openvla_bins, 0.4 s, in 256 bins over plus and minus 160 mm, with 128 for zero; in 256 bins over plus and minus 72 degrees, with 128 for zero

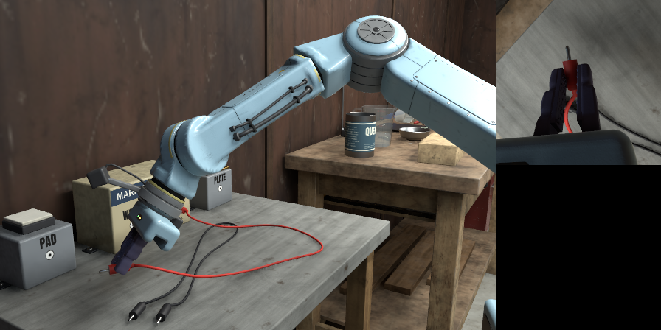R -181 137 695, -54 84 -8, -43 -20 88, 12. Base. Camera 372, -1 -97 -23

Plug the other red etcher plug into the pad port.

104 126 147 128 162 136 0 128 128 128
